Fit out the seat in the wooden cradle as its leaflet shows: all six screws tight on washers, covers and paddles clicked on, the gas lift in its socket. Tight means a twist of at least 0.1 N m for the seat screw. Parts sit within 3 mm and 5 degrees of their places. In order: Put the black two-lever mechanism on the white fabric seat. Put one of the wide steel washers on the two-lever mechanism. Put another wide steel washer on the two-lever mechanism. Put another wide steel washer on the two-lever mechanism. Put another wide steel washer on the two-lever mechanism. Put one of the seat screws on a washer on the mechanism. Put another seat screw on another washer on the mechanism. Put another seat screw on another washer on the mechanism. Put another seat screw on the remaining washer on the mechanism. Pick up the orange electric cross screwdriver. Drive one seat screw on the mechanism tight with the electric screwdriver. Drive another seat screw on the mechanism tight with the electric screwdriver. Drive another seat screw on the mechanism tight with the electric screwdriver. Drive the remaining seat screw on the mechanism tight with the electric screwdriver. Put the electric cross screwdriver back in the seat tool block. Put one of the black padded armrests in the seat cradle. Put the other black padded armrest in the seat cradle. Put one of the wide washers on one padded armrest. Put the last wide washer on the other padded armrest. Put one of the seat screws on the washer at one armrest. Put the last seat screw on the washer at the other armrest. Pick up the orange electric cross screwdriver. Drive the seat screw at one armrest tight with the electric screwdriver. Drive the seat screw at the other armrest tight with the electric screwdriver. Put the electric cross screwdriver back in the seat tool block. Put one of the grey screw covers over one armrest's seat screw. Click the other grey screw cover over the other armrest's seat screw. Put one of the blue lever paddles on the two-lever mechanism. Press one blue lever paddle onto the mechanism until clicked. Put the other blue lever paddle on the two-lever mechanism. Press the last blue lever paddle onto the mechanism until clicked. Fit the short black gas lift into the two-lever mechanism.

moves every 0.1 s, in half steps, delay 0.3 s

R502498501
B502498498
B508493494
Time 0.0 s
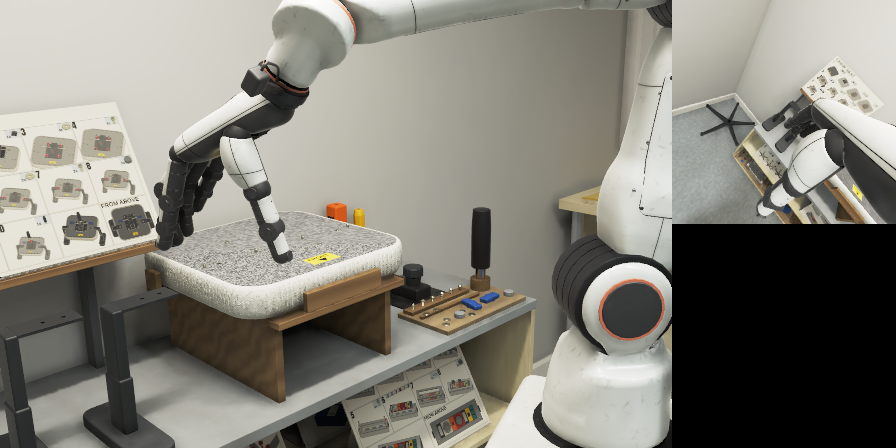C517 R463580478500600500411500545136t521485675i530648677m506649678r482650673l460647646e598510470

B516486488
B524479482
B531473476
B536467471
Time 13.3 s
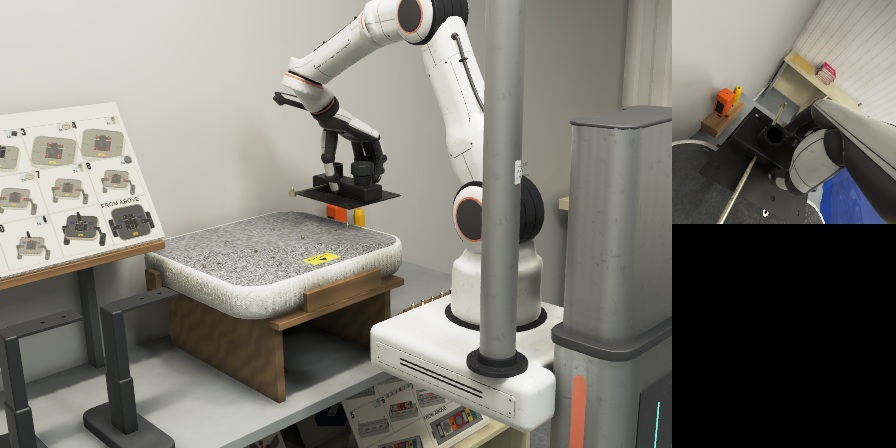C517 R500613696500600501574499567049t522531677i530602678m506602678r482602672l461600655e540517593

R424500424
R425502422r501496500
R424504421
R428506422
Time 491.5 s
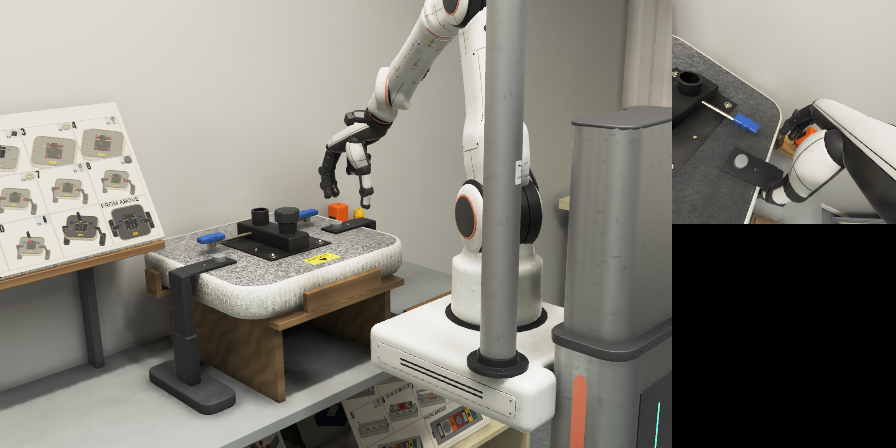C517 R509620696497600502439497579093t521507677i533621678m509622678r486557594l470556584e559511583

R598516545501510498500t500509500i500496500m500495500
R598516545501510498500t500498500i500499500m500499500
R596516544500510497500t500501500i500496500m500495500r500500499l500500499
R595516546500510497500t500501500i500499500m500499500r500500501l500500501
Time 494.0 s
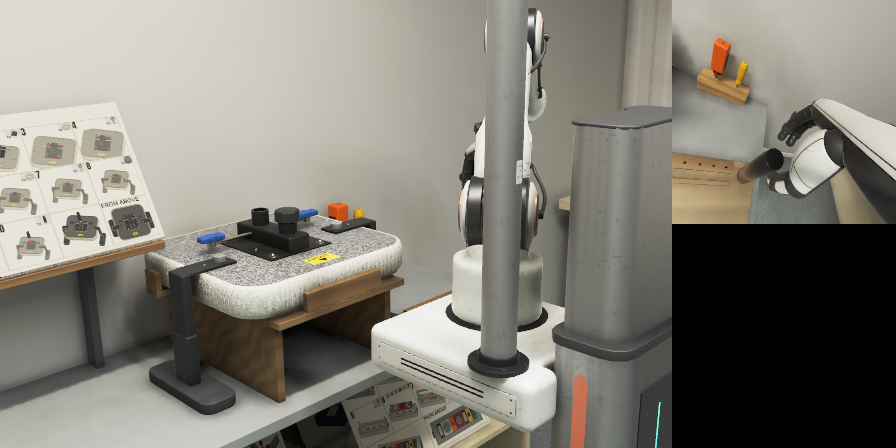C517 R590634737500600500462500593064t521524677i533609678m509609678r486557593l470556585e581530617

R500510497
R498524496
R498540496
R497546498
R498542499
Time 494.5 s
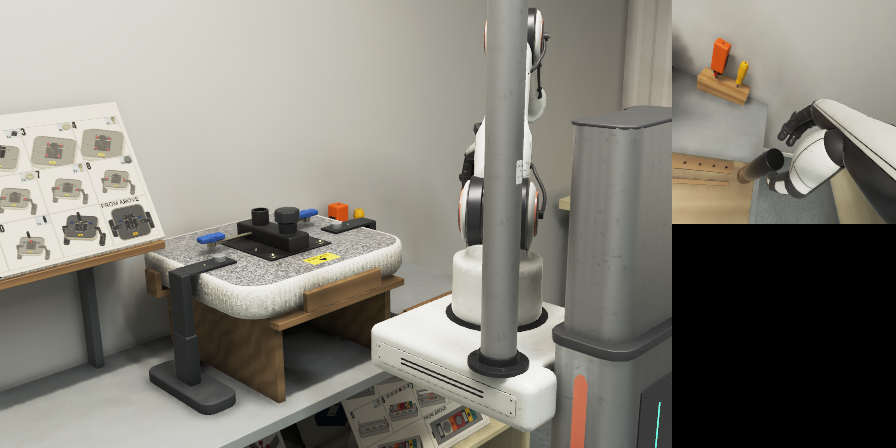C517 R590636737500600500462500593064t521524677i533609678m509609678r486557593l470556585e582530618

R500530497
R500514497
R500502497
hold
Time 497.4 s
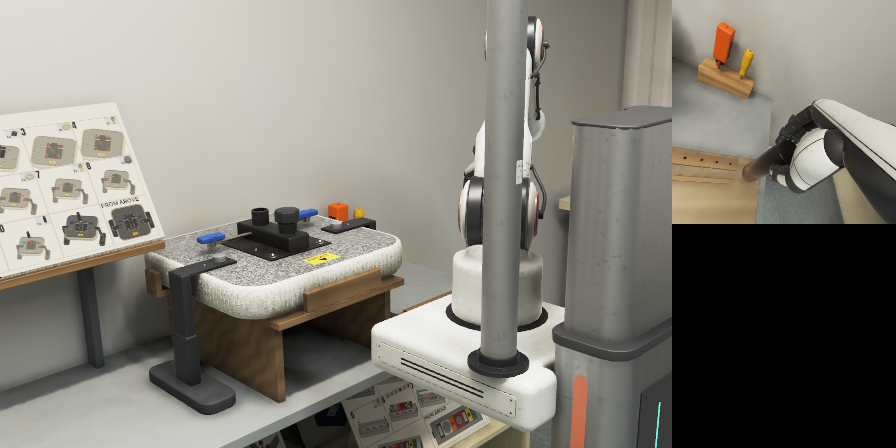C517 R590647737499600500462500593036t521538676i534595678m508596677r486558582l470558574e582533621

R500466497
R496462495
R489454492501502498500
R482448487
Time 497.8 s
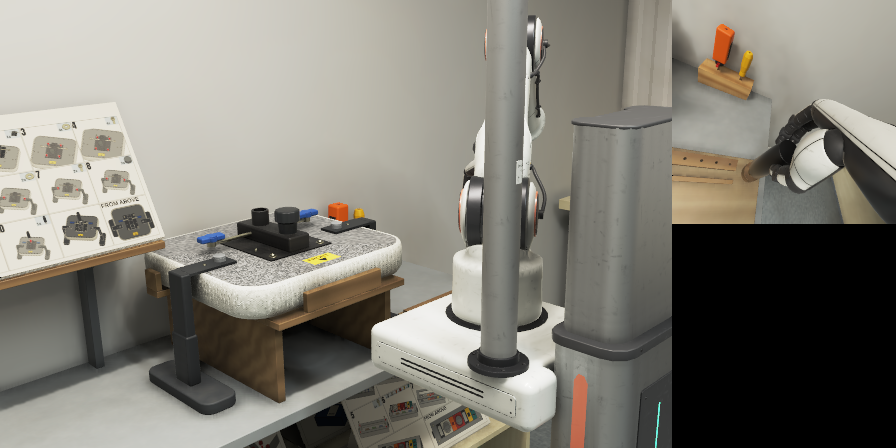C517 R590645737500600500462500592036t521538676i534595678m508596678r486560580l469559572e582533621

R474442481500502500500
R466442476500504500500
R455438470500504500500
R447434464500504500500
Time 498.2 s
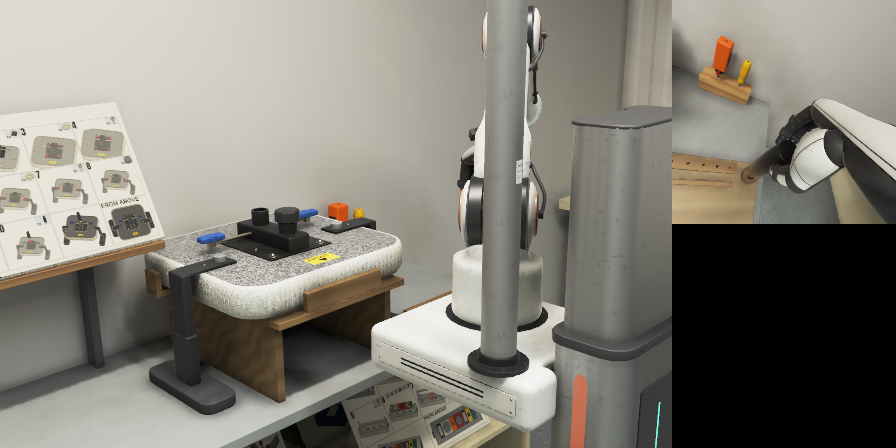C517 R587636735500600500463500593036t521538676i534595678m508596678r485560580l469560572e580529616

R437432460499504502500
R431432456499506502500
R426430455498506499500
R424428455498504499500
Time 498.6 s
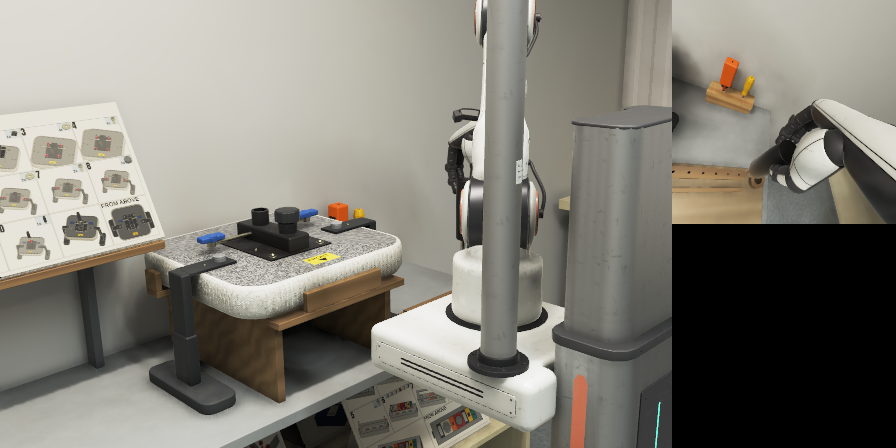C517 R575622727500600501467499594036t521538676i534595678m508596678r485560580l469560572e573519604

R421426456499506502500
R421426456499506502500
R423428457498506499500
R420428458498506499500
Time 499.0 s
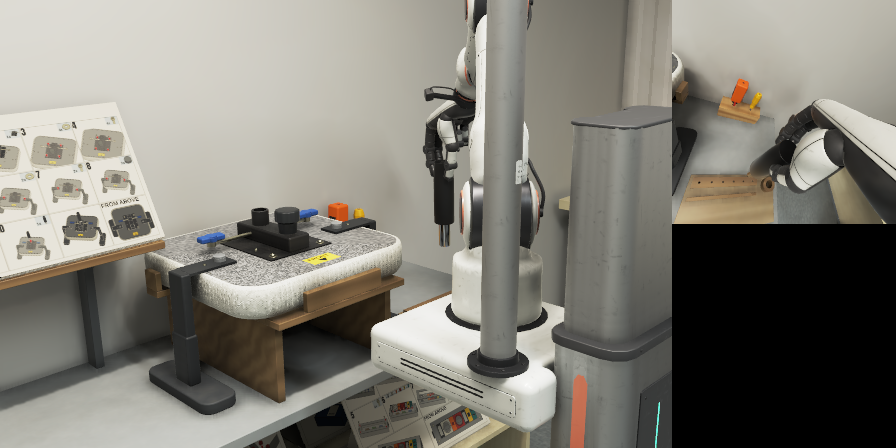C517 R559608718500600501472499596036t521538676i534595678m508596678r485560580l469560572e567512589

R417428461499504502500
R416430462499504502500
R416434462497506500500
R415436461497506500500
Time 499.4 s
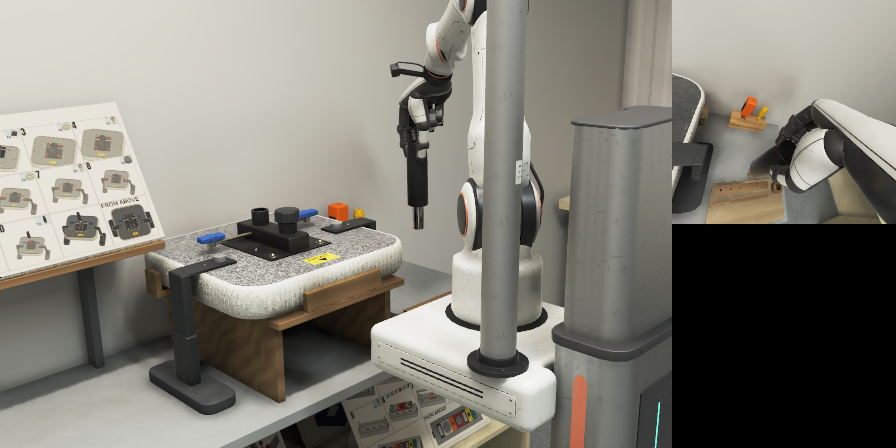C517 R541594709500600501476499597036t522538676i534595678m508596678r485560580l469560572e563509576

R412440462500506500500
R410442461500506500500
R409446459499504502500
R407452458499504502500
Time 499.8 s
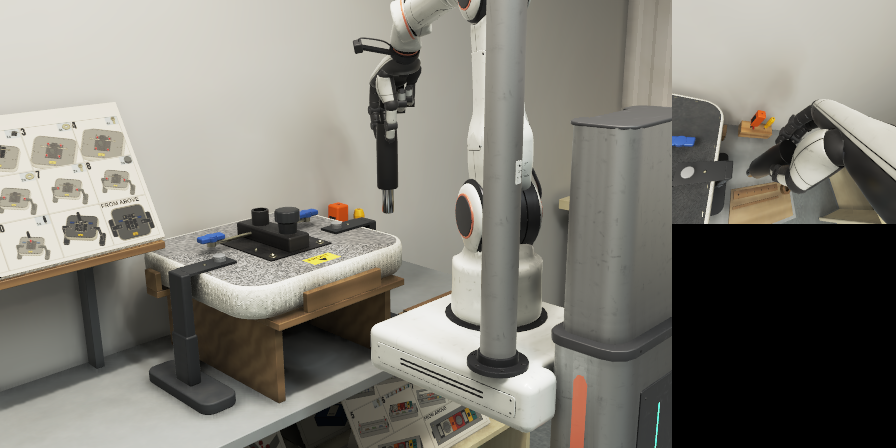C517 R523581700500600501482499598036t521538676i534595678m508596677r485560580l469560572e562508569

R408458457499506502500
R405462454499506502500
R406466453500504500500
R404470452498504499500
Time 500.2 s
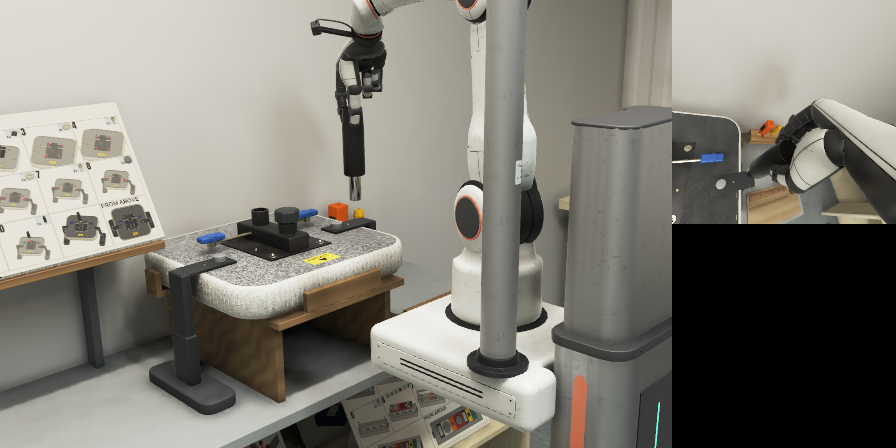C517 R505573692500600501486499599036t521538676i534595678m508596677r485560580l469560572e562508567

R406476450497506500500
R407480451499506502500
R413484453499504502500
R421488456499502502500
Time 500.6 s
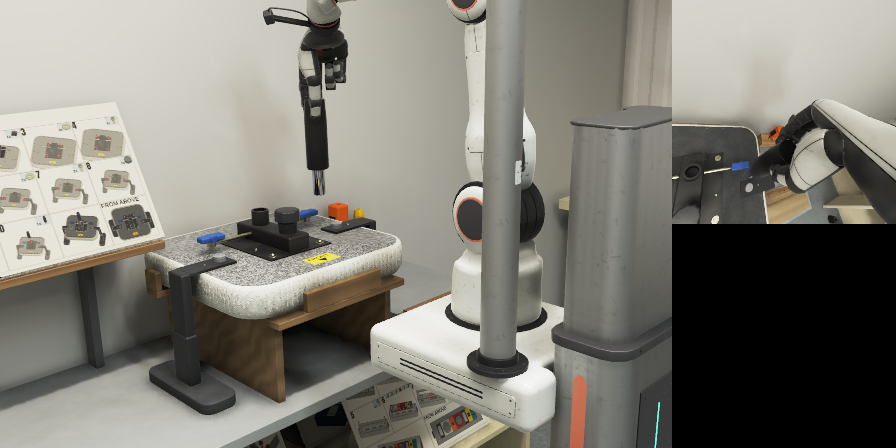C517 R482566680500600501492499600036t521538676i534595678m508596678r485560580l469560572e558509570

R432494461499502502500
R446498466499504502500
R458502473
R468502480
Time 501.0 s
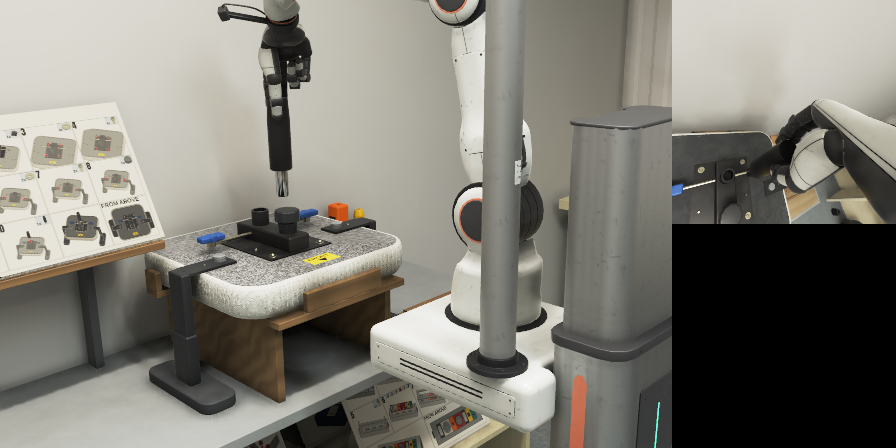C517 R464565671500600501495499600036t522538676i534595678m508596678r485560580l469560572e551510573

R482504487
R489504492
R498502496500502500500
R501500498
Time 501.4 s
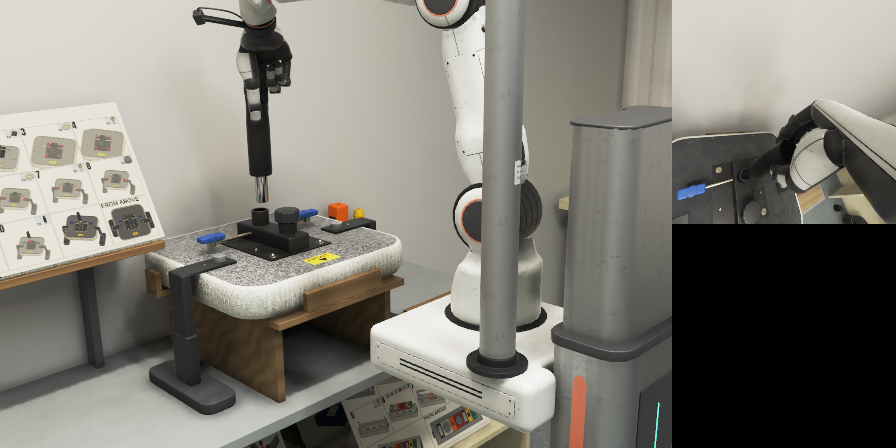C517 R457566666500600501496499600036t521538676i534595678m508596678r485560580l469560572e548510574

hold
hold
hold
Ri497479493m500480492r500501499
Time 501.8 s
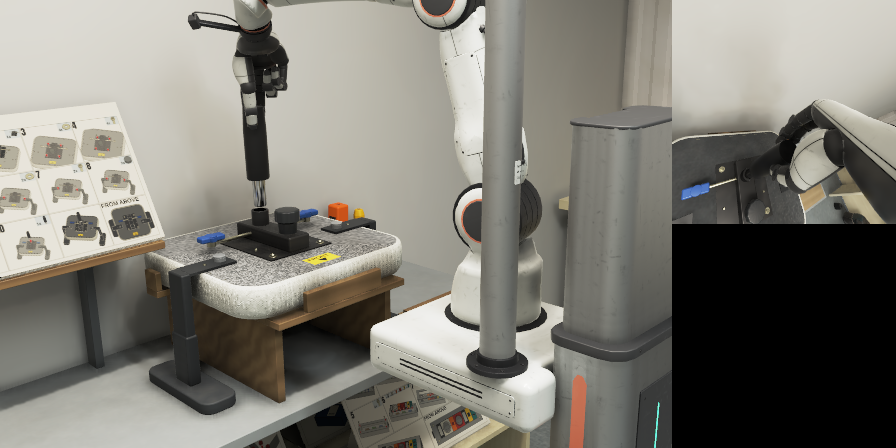C517 R455568666500600501497499600036t521538676i534595678m508596678r485560580l469560572e547511574

R506494499
R507494500
hold
R506492499
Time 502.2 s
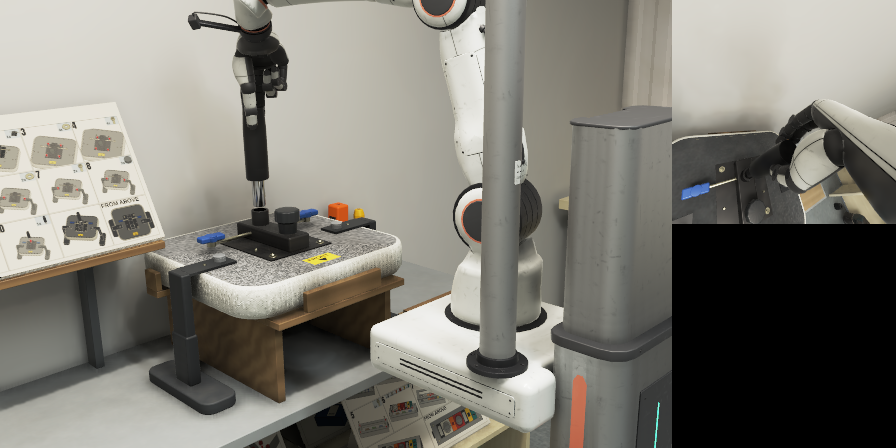C517 R455568666500600501497499600036t521538676i534595678m509596678r486561579l469560572e547511574

hold
hold
hold
R502496497
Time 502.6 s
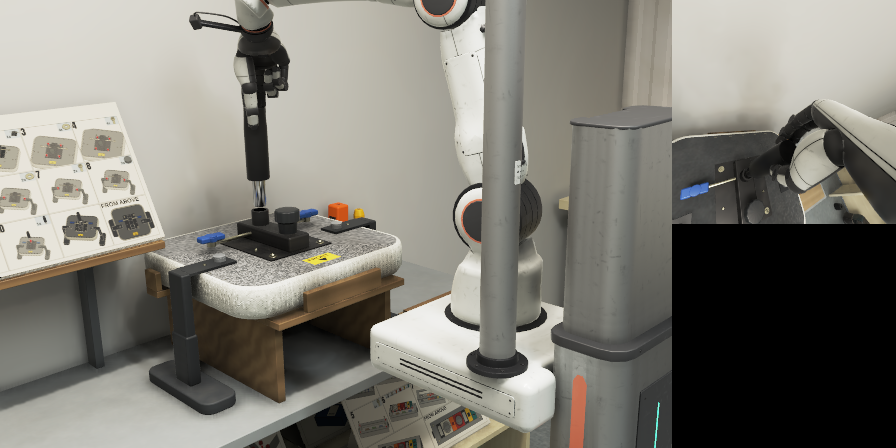C517 R456568666500600501497499600036t521538676i534595678m509596678r486561579l469560572e547511574

R502500494
R502502494
R502502497
R501502498
